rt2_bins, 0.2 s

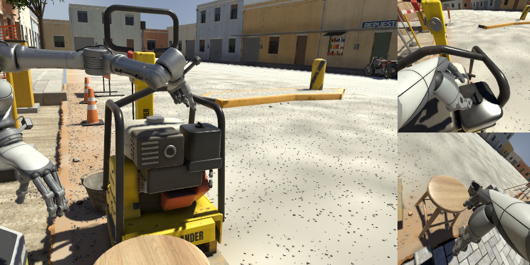R 654 -64 687, 0 0 -100, 100 0 0, 104, tips 9 -10 133, 25 112 135, 7 113 135, -11 113 131. L 768 536 832, 36 39 -85, 74 -67 0, 29, tips 13 -19 134, 16 -82 135, 7 -47 81, -11 -43 71. Camera 1203 -503 1032, -34 90 -26, 93 36 3

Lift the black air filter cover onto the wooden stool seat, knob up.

0 128 128 128 128 128 128 0 128 128 128 128 128 128 128 128 128 128 128 128 129 129 126 128 128 128 183 128 128 128 128 128 128 128 128 128 128 128 128
